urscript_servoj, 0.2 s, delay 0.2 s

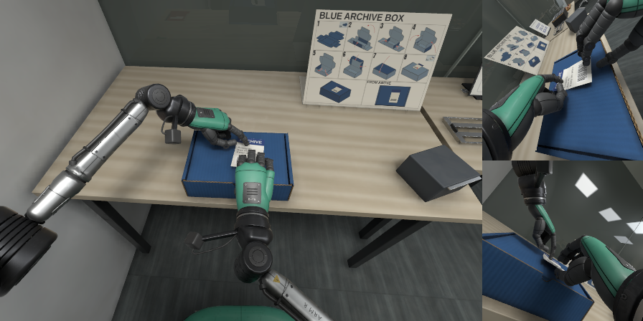R joints -2 14 -49 116 -78 -54 77, 445 -12 865, 78 -4 -62, 62 -2 78, 16, tips 15 31 124, 21 62 125, 4 62 125, -13 63 122, -28 65 109. L joints 45 27 -39 85 72 -67 -43, 539 50 836, 4 -14 -99, -31 94 -14, 0, tips 32 -78 94, 29 -111 121, 6 -40 64, -10 -38 59, -22 -37 54. Torso joints 249. Base. Head 0 45. Camera 130 0 1295, 62 0 -78, 0 -100 0
servoj([-0.0283, 0.2530, -0.8587, 2.0250, -1.3685, -0.9505, 1.3362]) # right
rq_move(212) # right
set_thumb([0.015, 0.031, 0.124]) # right
set_index([0.021, 0.062, 0.125]) # right
set_middle([0.004, 0.062, 0.125]) # right
set_ring([-0.013, 0.063, 0.122]) # right
set_little([-0.028, 0.065, 0.109]) # right
servoj([0.7844, 0.4652, -0.6770, 1.4868, 1.2650, -1.1744, -0.7494]) # left
rq_move(255) # left
set_thumb([0.032, -0.078, 0.094]) # left
set_index([0.029, -0.111, 0.121]) # left
set_middle([0.006, -0.040, 0.064]) # left
set_ring([-0.010, -0.038, 0.059]) # left
set_little([-0.022, -0.037, 0.054]) # left
set_torso([0.249])
set_base([0.000, 0.000, 0.0000])
set_head([0.0004, 0.7837])

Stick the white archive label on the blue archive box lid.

servoj([-0.0710, 0.2687, -0.8831, 2.0641, -1.4051, -0.9722, 1.3396]) # right
rq_move(211) # right
set_thumb([0.015, 0.030, 0.124]) # right
servoj([0.7930, 0.4614, -0.6938, 1.4732, 1.2418, -1.1842, -0.7397]) # left
set_thumb([0.033, -0.078, 0.095]) # left
set_index([0.027, -0.099, 0.125]) # left
set_ring([-0.010, -0.037, 0.059]) # left
set_little([-0.021, -0.038, 0.055]) # left
set_head([0.0034, 0.7828])
